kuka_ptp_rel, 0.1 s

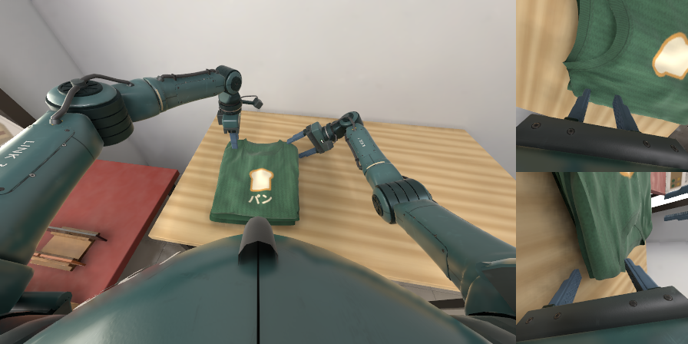R joints 51 15 -18 43 -108 83 8, 624 -153 54, 14 75 -65, 11 64 76, 79. L joints 90 10 -100 52 96 -82 -48, 594 83 118, 0 0 -100, -100 -1 0, 41. Torso joints 399. Base. Head 0 50. Camera 106 0 523, 64 0 -77, 0 -100 0

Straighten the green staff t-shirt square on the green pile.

R: PTP_REL {A1 0.07, A2 -0.44, A3 -0.24, A4 -0.11, A5 -0.14, A6 -0.40, A7 0.22}
